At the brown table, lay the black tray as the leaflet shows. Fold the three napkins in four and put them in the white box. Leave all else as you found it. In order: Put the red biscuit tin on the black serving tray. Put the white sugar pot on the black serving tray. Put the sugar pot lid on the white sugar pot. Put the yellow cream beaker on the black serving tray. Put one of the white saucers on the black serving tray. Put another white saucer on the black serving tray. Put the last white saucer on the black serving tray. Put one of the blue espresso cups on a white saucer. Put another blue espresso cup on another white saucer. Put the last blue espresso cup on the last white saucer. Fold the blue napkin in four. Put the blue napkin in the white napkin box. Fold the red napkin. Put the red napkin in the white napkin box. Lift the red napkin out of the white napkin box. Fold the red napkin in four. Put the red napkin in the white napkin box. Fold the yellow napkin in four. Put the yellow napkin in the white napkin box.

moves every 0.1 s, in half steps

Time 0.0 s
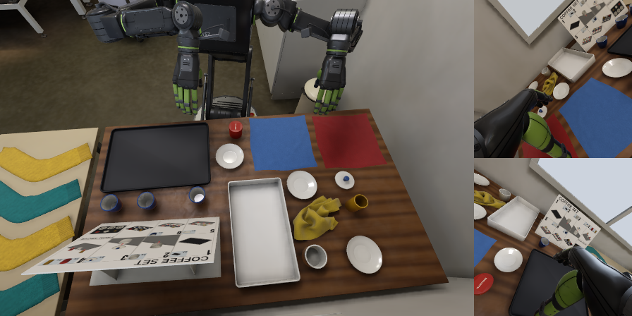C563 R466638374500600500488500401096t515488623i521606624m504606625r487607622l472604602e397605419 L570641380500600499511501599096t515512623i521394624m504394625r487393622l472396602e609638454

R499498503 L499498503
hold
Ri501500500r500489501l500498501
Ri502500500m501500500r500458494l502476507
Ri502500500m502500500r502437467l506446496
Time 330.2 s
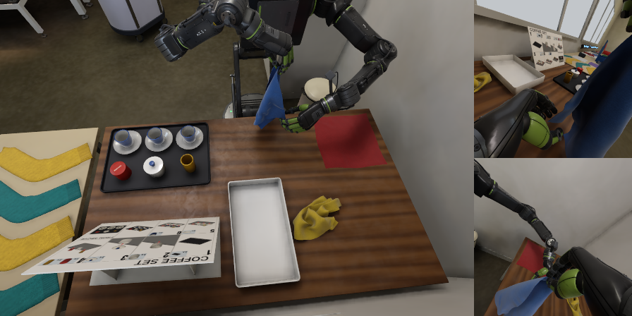C563 R533619390521598498597479489000t516543623i521555626m504552624r488549622l472551609e445620417 L547666378431561538548500587029t515475624i521430625m504431625r487430621l472428610e642644438

hold
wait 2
Lt500498500m500501500r500501500l500502500
Lt500492499i500504500m500502500
Lt500498500i500501500m500501500
Lt501491498i500505499m500503499
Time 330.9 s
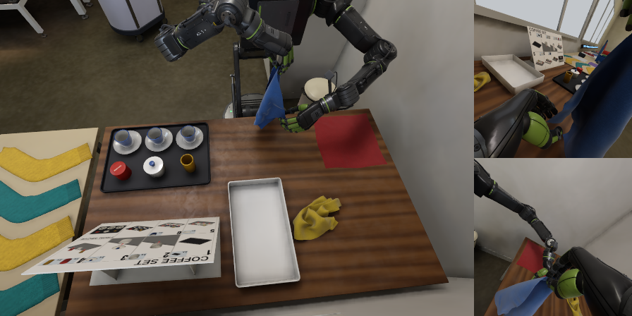C563 R533619390521598498597479489000t516543623i521555626m504552624r488549622l472551609e445620417 L547666378431561538548500587024t515472624i521432625m504432625r487431621l472429610e642644438

Lt500501500i500501500m500501500r500502500l501502500
Lt500494499i500504500m500502500
Lt500501501i500499500m500500501r500502500
Lt500493498i500504499m500503499
Lt500502501i500501500m500501500r500503500l500502500
Lt500496499i500504499m500502499
Lt500503501i500498500m500500501
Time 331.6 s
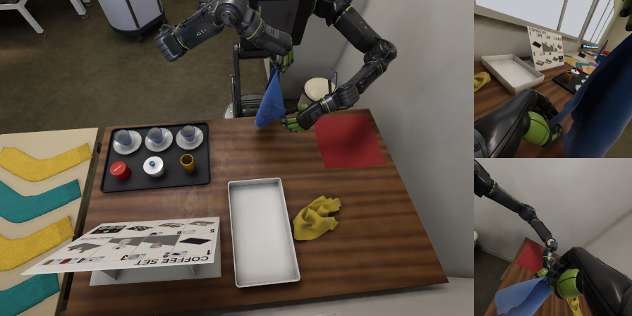C563 R533619390521598498597479489000t516543623i521555626m504552624r488549622l472551609e445620417 L547666378431561538548500587014t516466623i521438624m504436625r488435621l473433610e642644438

Lt500494499i500502500m500502500
Lt500503501i500497501m500499500r500502500l500503500
Lt500496499i500502500m500502499
Lt500503501i500499500m500501500
Lt500494499i500503500m500503500
Lt501488496i500506498m500504499
Lt499504502i500501501m500500501
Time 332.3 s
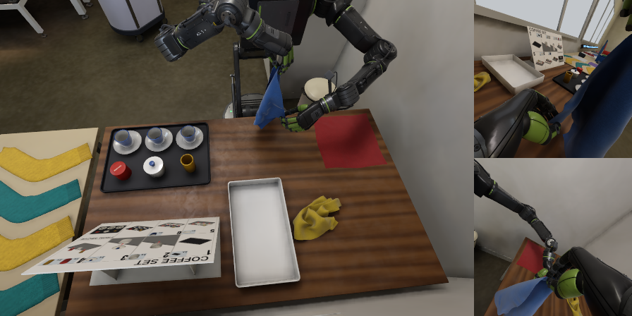C563 R533619390521598498597479489000t516543623i521555626m504552624r488549622l472551609e445620417 L547666378431561538548500587005t516460622i521440624m504439624r488438621l473436610e642644438

Lt500503501i500499500m500500501r500502500l500502500
Lt499507503i500499502m500501501
Lt500497499i500502499m500502499
Lt500502501i500501501m500501500
Lt500496499i500501499m500502499r500503500l500502500
Lt500501501i500502501m500502501
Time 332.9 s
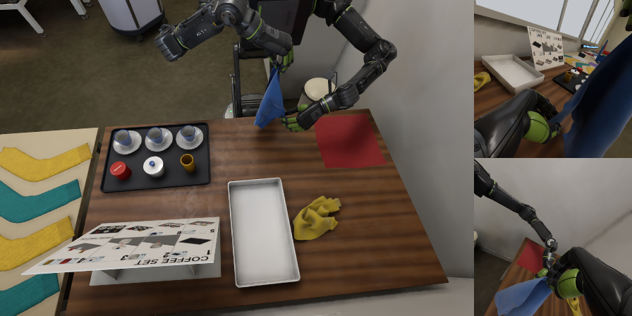C563 R533619390521598498597479489000t516543623i521555626m504552624r488549622l472551609e445620417 L547666378431561538548500587008t515464624i521441625m504441625r488440621l473438610e642644438

Lt500496499i500503499m500501500r500502500
Lt500502500i500501500m500501500
Lt500496499i500502499m500502499r500502500l500502500
Lt500500501i500501501m500502500
Lt500496499i500502500m500501500
Lt501489496i500506498m500503499
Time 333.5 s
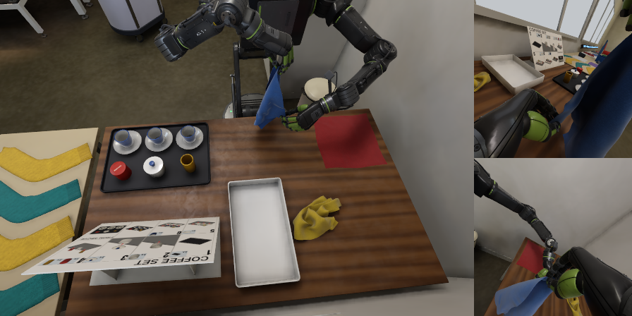C563 R533619390521598498597479489000t516543623i521555626m504552624r488549622l472551609e445620417 L547666378431561538548500587002t515461624i521444625m504444625r488444621l472441610e642644438

Lt500498501i500505500m500504500r500505500l500506500
Li500503501
Lt500506501i500498500m500504501r500505500l500506500
Lm500504500r500505500l500505500
Lm500505500
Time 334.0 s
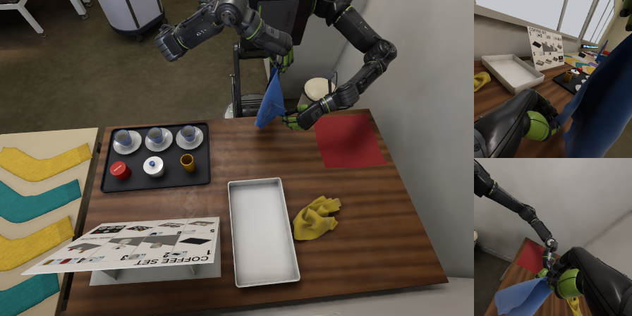C563 R533619390521598498597479489000t516543623i521555626m504552624r488549622l472551609e445620417 L547666378431561538548500587000t515461624i521446626m504449625r487449622l472448610e642644438

Lt500494499i500504499m500500499
Lt501486496i499509498m500500498
Lt502480493i499512496m500502498
Lt502481492
hold
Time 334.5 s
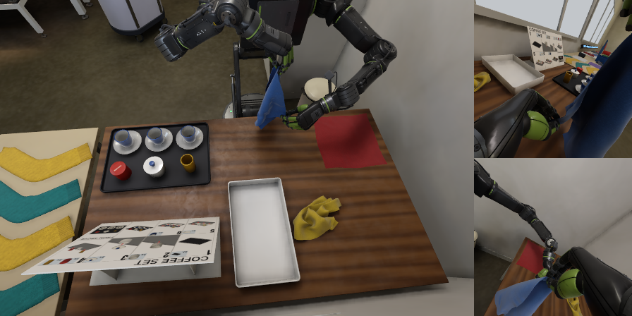C563 R533619390521598498597479489000t516543623i521555626m504552624r488549622l472551609e445620417 L547666378431561538548500587000t515459624i521447625m504450624r487452622l472451610e642644438

Li499510496m501503498
Lt502482493
hold
Li500511496
hold
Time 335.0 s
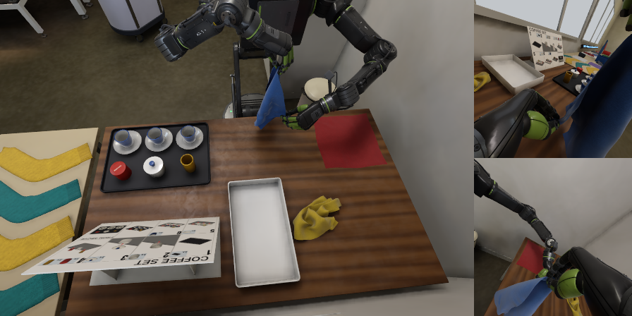C563 R533619390521598498597479489000t516543623i521555626m504552624r488549622l472551609e445620417 L547666378431561538548500587000t515457623i521446626m504450624r487452622l472451610e642644438

Lm500504498r500501500
hold
hold
hold
hold
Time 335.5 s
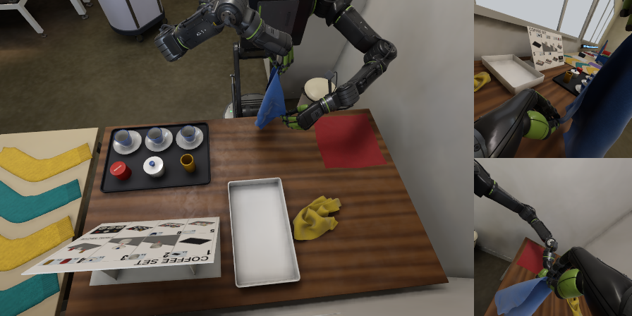C563 R533619390521598498597479489000t516543623i521555626m504552624r488549622l472551609e445620417 L547666378431561538548500587000t515457623i522446626m504450624r487453622l472451610e642644438

L503496501499502498500
R501498504499498503500 L506494498499502496500
R501500504 L509490494496502495500
L512488491494502491500
R499500503501498502500 L516484487491502488500
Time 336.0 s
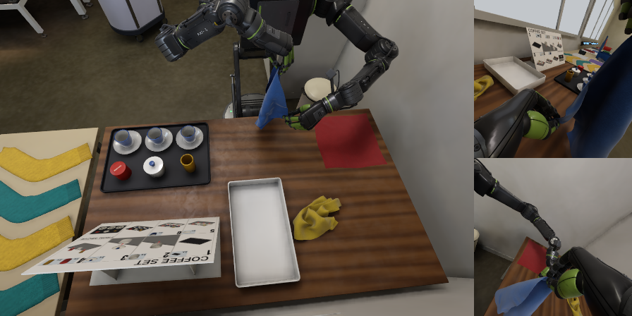C563 R533619390520598498597480490000t516543623i521555626m504552624r488549622l472551609e445619417 L549665377434565538550500587000t515457623i522446626m504450624r487453622l472451610e642642437

R499500503 L519482484491504488500
R501502502501498502500 L522478480490504487500
R501502502499498503500 L521478481490504485500
R501502504499498503500 L521478483488504485500
R501502504499498503500 L521476483488504485500e494470490
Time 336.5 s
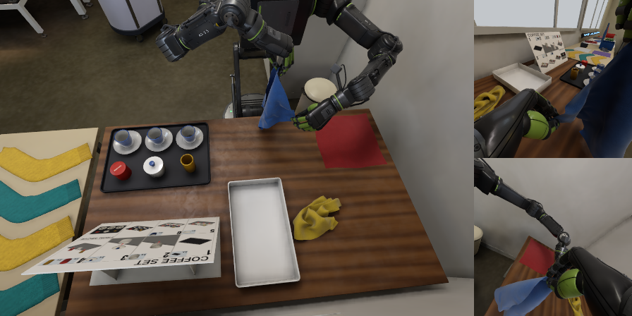C563 R533620390518598498598482492000t516543623i521555626m504552624r488549622l472551609e446619417 L555660371445577533553502585000t515457623i522446626m504450624r487453622l472451610e641636435

R500504504501498502500 L519476484488506485500e495470493
R500504504501498502500 L519476484489506487500
R499504503501498502500 L518476484490504487500
R501504504499498503500 L516474485488504485500
R501504504499498503500 L516476487488504485500
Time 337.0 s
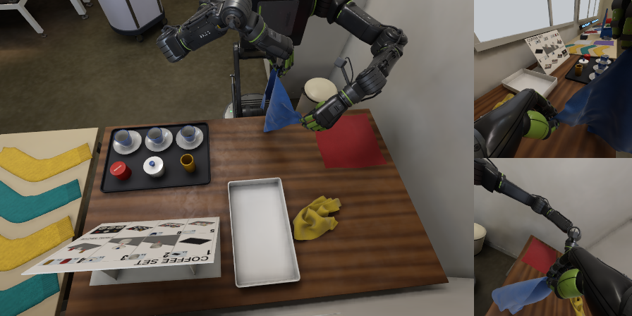C563 R533622390516599499599484494000t516543623i521555626m504552624r488549622l472551609e446620416 L561654365459587526558504582000t515457623i522446626m504450624r487453622l472451610e639629433

R501504504500498504500 L515474488488504485500
R501506504501498504500 L513472489488504485500
R501506504501496502500 L513472489489504487500
R500506504 L512472491487504488500
R500506504499498503500 L510472492486504486500
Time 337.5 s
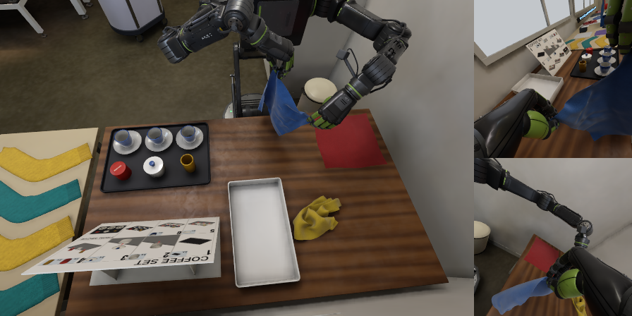C563 R533624391513599500599487496000t516543623i521555626m504552624r488549622l472551609e447620416 L565647362471594516561505579000t515456623i522446626m504450624r487453622l472451610e637623432

R500506504 L510472492488504485500
R501506504499498503500 L508472493489504487500
R501508502501498504500 L508472493487502488500
R501508504501498504500 L507472495487504488500
R500508506499498503500 L506470498487504488500
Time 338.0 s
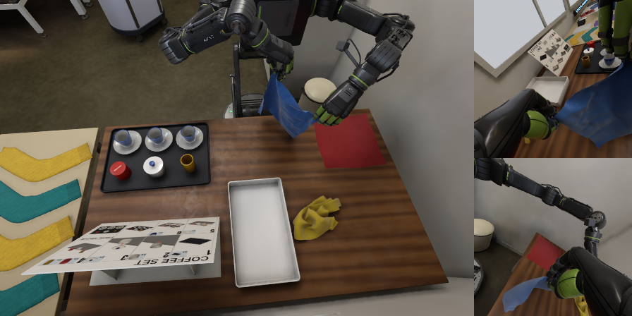C563 R533626391510599500599490498000t516543623i521555626m504552624r488549622l472551609e448621416 L568640359483598506565507576000t515456623i522446626m504450624r487453622l472451610e636617431

R500506504499498503500 L504470499487502488500e496472501
R500506504501498502500 L502470499486504486500
R501508504501498502500 L500470500487504488500
R501508504499498503500 L498472501489504487500
R501508504499498503500 L498472501489502489500
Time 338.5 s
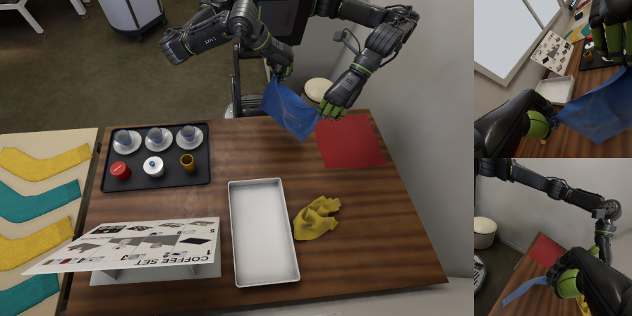C563 R533629392508600500600492500000t516543623i521555626m504552624r488549622l472551609e448621415 L568632358495600494568508573000t515456623i522446626m504450624r487453622l472451610e635610432

R500506504 L499478503490502491500
R499504503501498502500 L501482502491502493500
R501502502 L501486502494502496500
L501490502497500497500
hold
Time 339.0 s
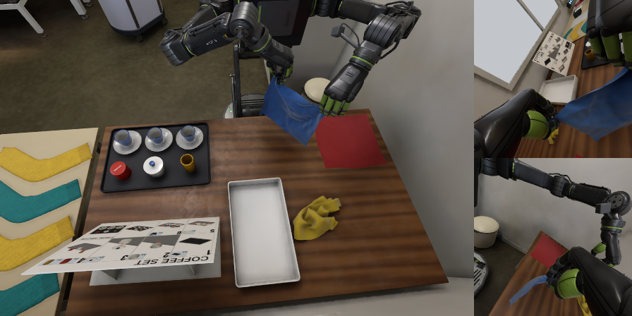C563 R533630392507600500600493501000t516543623i521555626m504552624r488549622l472551609e448622415 L569629357500599488569509572000t515456623i522446626m504450624r487453622l472451610e634607432

hold
hold
hold
hold
hold
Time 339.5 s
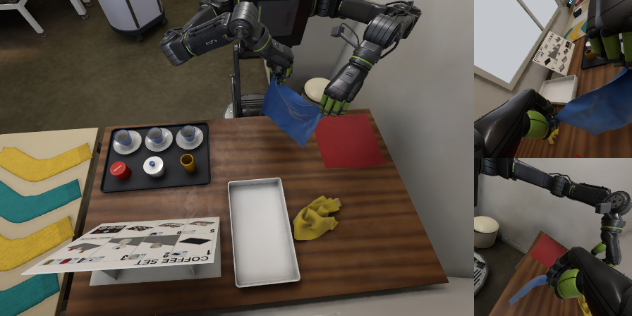C563 R533630392507600500600493501000t516543623i521555626m504552624r488549622l472551609e448622415 L569629357500599488569508572000t515456623i522446626m504450624r487453622l472451610e634607432

hold
hold
hold
hold
hold
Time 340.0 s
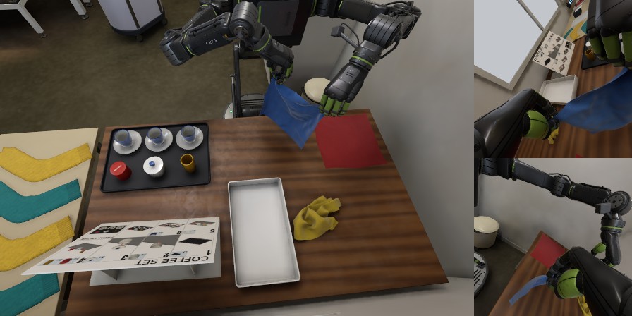C563 R533630392507600500600493501000t516543623i521555626m504552624r488549622l472551609e448622415 L569629357500599488569509572000t515456623i522446626m504450624r487453622l472451610e634607432

hold
hold
hold
hold
B505495500
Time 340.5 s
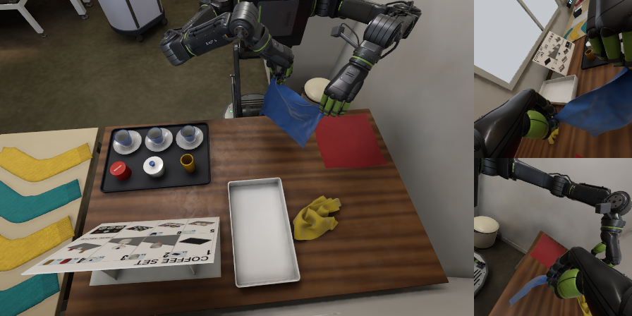C563 R533630392507600500600493501000t516543623i521555626m504552624r488549622l472551609e448622415 L569629357500599488569509572000t515456623i522446626m504450624r487453622l472451610e634607432

B514484500
B524473500
B530466500
B531464500
B526470500
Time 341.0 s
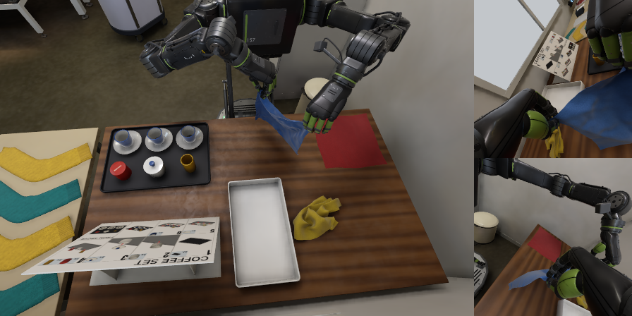C563 R517631375507600501600493501000t516543623i521555626m504552624r488549622l472551609e435622401 L553629340501599489569508572000t515456623i522446626m504450624r487453622l472451610e621607418

B517481500
hold
hold
R508496510
hold
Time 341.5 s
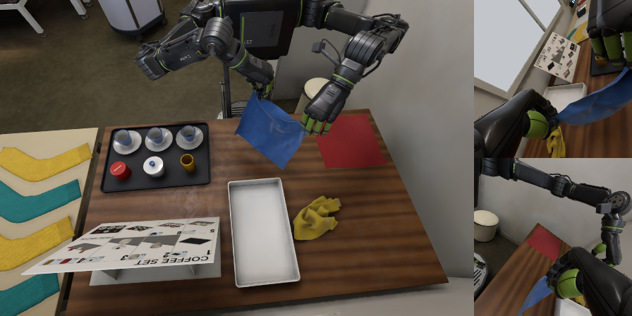C563 R517630375506600500600494501000t516543623i521555626m504552624r488549622l472551609e431622396 L553628340500599488569509572000t515456623i522446626m504450624r487453622l472451610e618607414

hold
hold
hold
hold
hold
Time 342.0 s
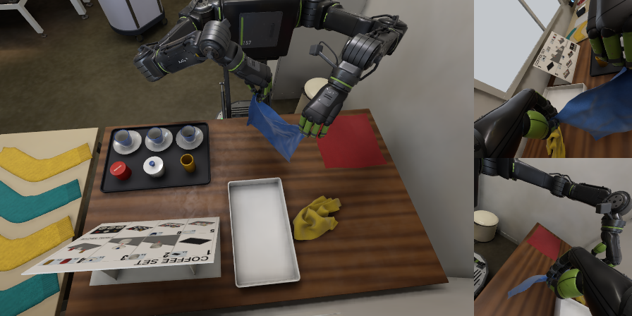C563 R516630373507600500600493501000t516543623i521555626m504552624r488549622l472551609e431622397 L551629339500599488569508572000t515456623i522446626m504450624r487453622l472451610e617607414

hold
hold
hold
hold
hold
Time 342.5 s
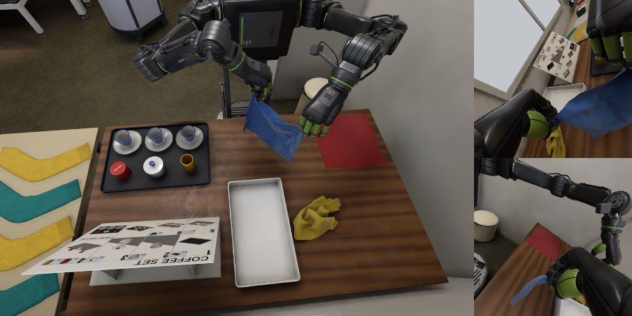C563 R516630373507600500600493501000t516543623i521555626m504552624r488549622l472551609e431622397 L551629339500599488569508572000t515456623i522446626m504450624r487453622l472451610e617607414

hold
hold
hold
hold
hold
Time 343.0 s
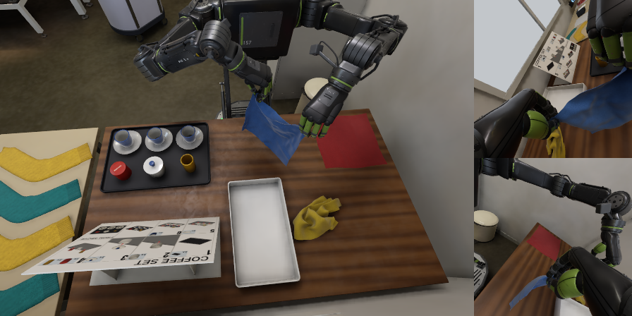C563 R516630373507600500600493501000t516543623i521555626m504552624r488549622l472551609e431622397 L551629339500599488569508572000t515456623i522446626m504450624r487453622l472451610e617607414

hold
hold
hold
hold
hold
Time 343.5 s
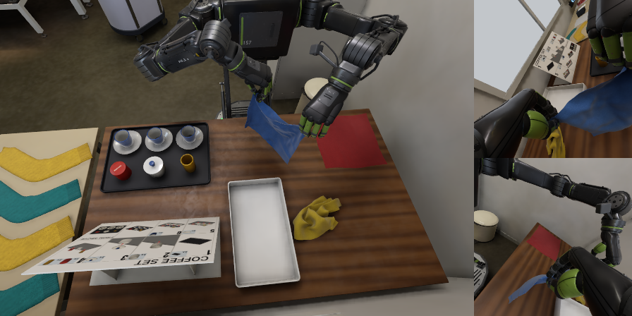C563 R516630373507600500600493501000t516543623i521555626m504552624r488549622l472551609e431622397 L551629339500599488569509572000t515456623i522446626m504450624r487453622l472451610e617607414

hold
hold
hold
hold
hold
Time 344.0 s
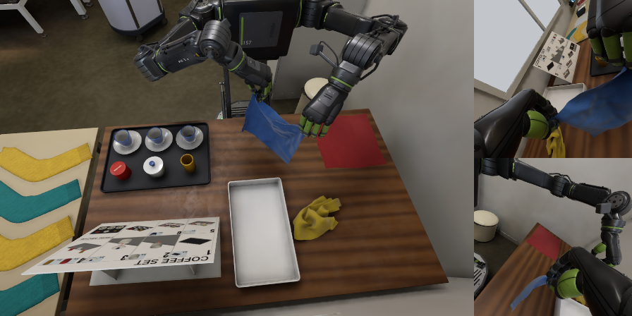C563 R516630373507600500600493501000t516543623i521555626m504552624r488549622l472551609e431622397 L551629339500599488569509572000t515456623i522446626m504450624r487453622l472451610e617607414

hold
hold
hold
hold
hold
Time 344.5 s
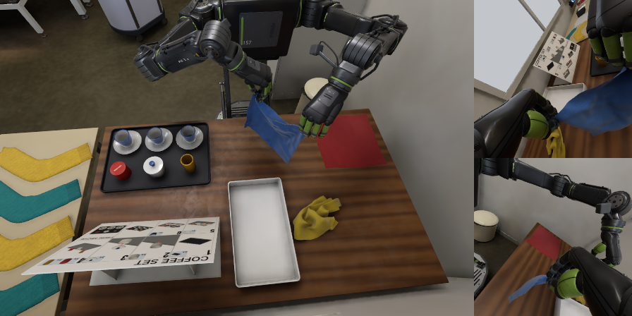C563 R516630373507600500600493501000t516543623i521555626m504552624r488549622l472551609e431622397 L551629339500599488569509572000t515456623i522446626m504450624r487453622l472451610e617607414

hold
hold
hold
hold
hold
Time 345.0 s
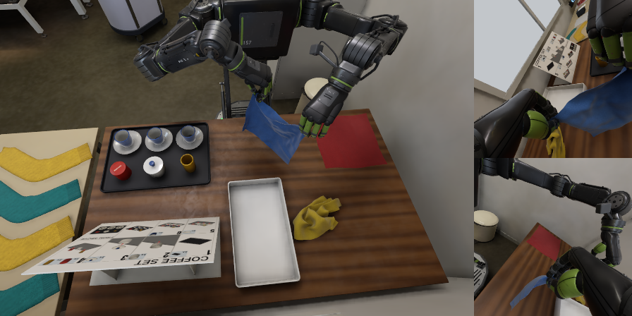C563 R516630373507600500600493501000t516543623i521555626m504552624r488549622l472551609e431622397 L551629339500599488569509572000t515456623i522446626m504450624r487453622l472451610e617607414

hold
hold
hold
hold
hold
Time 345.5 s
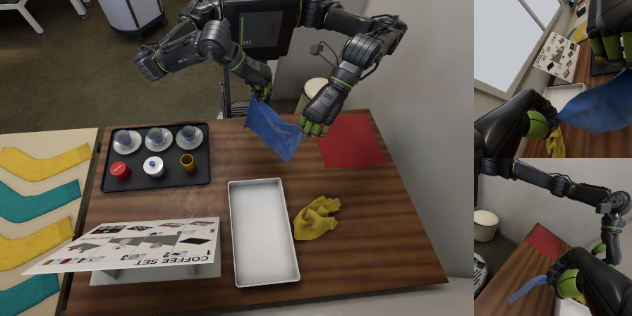C563 R516630373507600500600493501000t516543623i521555626m504552624r488549622l472551609e431622397 L551629339500599488569509572000t515456623i522446626m504450624r487453622l472451610e617607414

hold
R501500502
R500504500 L500500500
R497508497 L499502496
R496510495501500502500 L495504493502500499500
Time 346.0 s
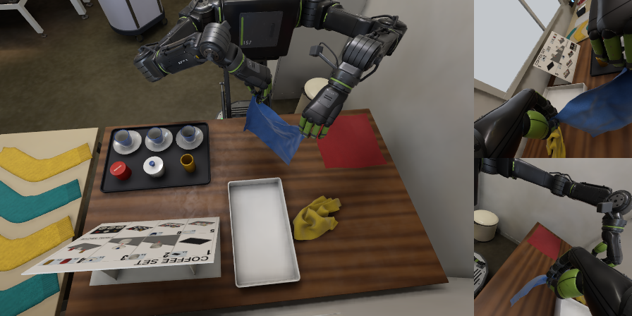C563 R516632373507600501600493501000t516543623i521555626m504552624r488549622l472551609e431623397 L551629338500599488569508572000t515456623i522446626m504450624r487453622l472451610e616608413

R495514493 L494504491
R494518491499500503500 L496506491501500497500
R494520490 L496506491
R494520490 L496506491
R497520493501500502500 L496506491502500499500
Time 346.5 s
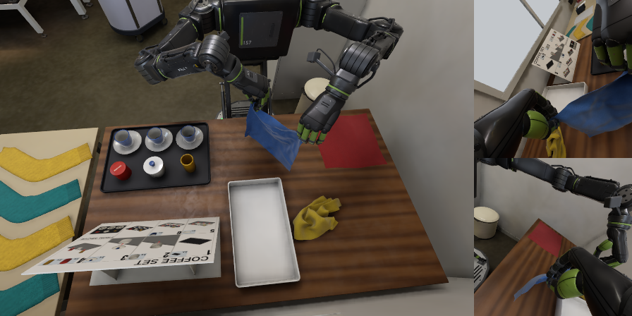C563 R514638369505600501600495501000t516543623i521555626m504552624r488549622l472551609e430625397 L550632335501599490569506572000t515456623i522446626m504450624r487453622l472451610e613608411

R499520496 L500508494
R502518499499500503500 L504510499
R506518504 L509510505499500498500
R513518512 L513512512
R516518518 L516514518
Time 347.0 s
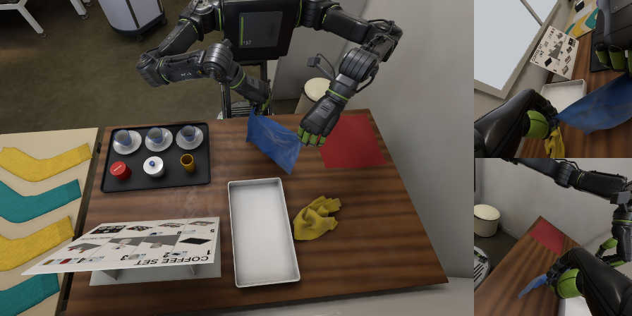C563 R516643370503600501600497501000t516543623i521555626m504552624r488549622l472551609e430628397 L552635335503599490569505572000t515456623i522446626m504450624r487453622l472451610e614610411

R517516521 L518514519
R517516521 L518516519
R519518521 L517518521
R519518521 L517518521
R517518521 L519518521
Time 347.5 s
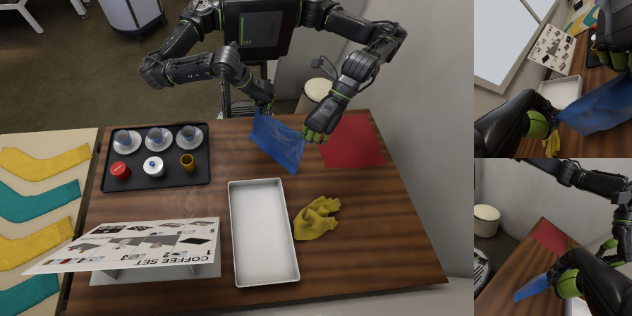C563 R521649376503600500600497501000t516543623i521555626m504552624r488549622l472551609e431631396 L557640340503599490569505572000t515456623i522446626m504450624r487453622l472451610e621613415

R517520521 L519520521
R519522521 L519522521
R519524521501500502500 L519522521
R518524519 L517522521
R517524521 L517524521e523510519
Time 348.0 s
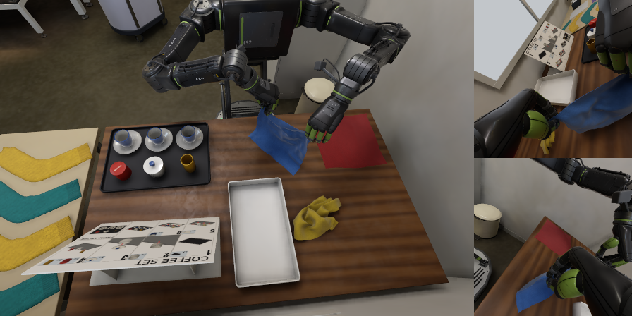C563 R526656381503600501600497501000t516543623i521555626m504552624r488549622l472551609e433634396 L562647345503599490569505572000t515456623i522446626m504450624r487453622l472451610e628617420

R517524521 L517524521e520504518
R517522521e507504497 L517522521e519510516
R516522519499500503500 L517522521e521512520
R516522519 L519522521e517512517
R519524521 L519522521
